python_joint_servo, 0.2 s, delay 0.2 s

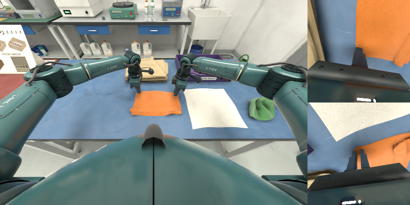R joints 81 29 -94 77 -93 75 -37, 539 -134 14, 2 10 -100, -100 9 -1, 12. L joints 79 18 -90 67 -97 81 -47, 555 91 14, 0 -3 -100, -99 10 0, 0. Torso joints 346. Base. Head 0 52. Camera 104 0 468, 62 0 -78, 0 -100 0
right.servo_j([1.406, 0.510, -1.635, 1.343, -1.623, 1.315, -0.644])
right.gripper.move(0.012)
left.servo_j([1.376, 0.322, -1.572, 1.162, -1.693, 1.417, -0.826])
left.gripper.move(0.000)
torso.move(0.346)
base.move(0.000, 0.000, 0.000)
head.move(-0.001, 0.900)

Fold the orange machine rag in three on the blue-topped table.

right.servo_j([1.397, 0.511, -1.641, 1.345, -1.629, 1.308, -0.641])
right.gripper.move(0.009)
left.servo_j([1.374, 0.319, -1.572, 1.155, -1.691, 1.417, -0.830])
left.gripper.move(0.003)
head.move(-0.004, 0.899)
